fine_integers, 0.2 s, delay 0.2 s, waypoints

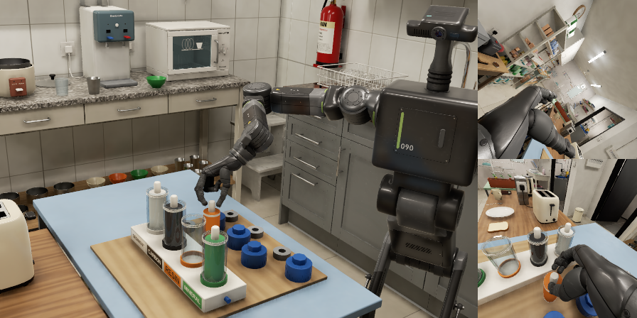R 454 -458 973, 44 18 -88, 37 -93 0, 24, tips 15 27 125, 24 66 126, 6 67 125, -10 40 66, -21 39 59. L 517 218 1237, 31 -94 16, -94 -33 -5, 96, tips 15 12 123, 21 -106 124, 4 -106 125, -13 -107 122, -28 -104 102. Base. Camera 1593 293 1610, -81 -47 -35, -52 85 4
45446,-45767,97297,-29052,-5631,-7296,2449,1489,2708,12479,2370,6634,12559,608,6681,12542,-1006,4032,6608,-2114,3861,5909,51651,21813,123684,12867,-9799,15732,9600,1504,1197,12309,2112,-10564,12424,397,-10617,12530,-1256,-10691,12154,-2814,-10436,10223,0,0,0

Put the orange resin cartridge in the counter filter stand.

45372,-45739,97133,-29056,-5634,-7287,0,1500,3571,12484,2373,5699,12566,607,5894,12545,-1011,4045,6560,-2137,3903,5842,51690,21793,123676,12859,-9794,15738,9600,1502,1195,12310,2112,-10562,12425,397,-10616,12531,-1257,-10692,12153,-2815,-10435,10223,64,17,6
